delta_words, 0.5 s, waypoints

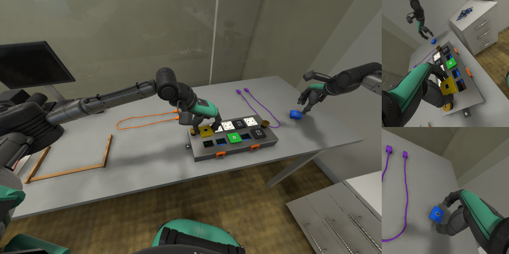R 494 387 448, 0 100 -1, 38 1 92, 56, tips 15 11 125, 24 82 126, 7 83 126, -10 40 66, -21 39 60. L 42 352 295, 0 100 2, -96 0 -28, 39, tips 15 -20 124, 23 -74 125, 6 -74 126, -10 -44 56, -22 -42 51. Base. Head 12 40. Camera 1264, -2 75 66, 100 3 0

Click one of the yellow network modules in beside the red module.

R right 5 down 7 away 4 tipright 1 open 1t500500500i500500500m500500500r500500500l500500500 L right 14 down 31 near 14 cw 3 close 15t502477494i499511498m500512497r500500500l500500500 B500500500
